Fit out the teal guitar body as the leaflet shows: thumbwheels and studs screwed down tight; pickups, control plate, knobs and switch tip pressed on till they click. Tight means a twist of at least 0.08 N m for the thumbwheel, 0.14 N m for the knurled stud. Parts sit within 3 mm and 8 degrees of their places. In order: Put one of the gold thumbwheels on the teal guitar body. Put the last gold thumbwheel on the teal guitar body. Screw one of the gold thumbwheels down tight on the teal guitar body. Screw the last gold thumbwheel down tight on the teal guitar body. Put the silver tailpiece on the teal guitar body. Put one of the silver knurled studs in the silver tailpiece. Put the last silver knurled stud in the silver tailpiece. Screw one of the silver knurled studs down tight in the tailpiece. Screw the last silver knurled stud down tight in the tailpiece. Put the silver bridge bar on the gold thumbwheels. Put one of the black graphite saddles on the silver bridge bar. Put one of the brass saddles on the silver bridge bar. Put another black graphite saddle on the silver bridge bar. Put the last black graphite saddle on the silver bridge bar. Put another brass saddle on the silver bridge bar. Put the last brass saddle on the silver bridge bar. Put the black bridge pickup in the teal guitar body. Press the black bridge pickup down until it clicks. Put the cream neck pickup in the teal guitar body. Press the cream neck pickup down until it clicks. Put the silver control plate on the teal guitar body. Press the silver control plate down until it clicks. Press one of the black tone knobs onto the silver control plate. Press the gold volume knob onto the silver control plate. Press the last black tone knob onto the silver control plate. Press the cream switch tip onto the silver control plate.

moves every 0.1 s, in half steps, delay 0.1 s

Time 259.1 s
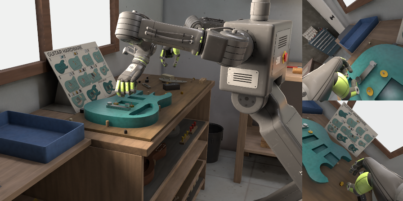C517 R522578658500600499404501528027t515526624i524568625m506568625r490540566l479539560e613537685 L475595577500600500558500582011t518472606i518434608m506457574r490460566l479461559e482522528

L501510496
hold
hold
hold
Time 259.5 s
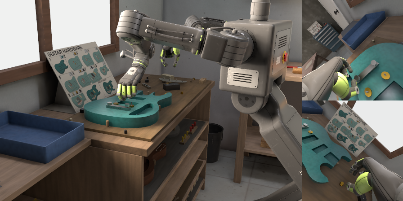C517 R522578658500600499404501528027t515526624i524568625m506568625r490540566l479539560e613537685 L475597576500600500555500583011t518472606i518434608m506457574r490460566l479461559e483521529

L502510498
L502522498
L500526498
L500520498
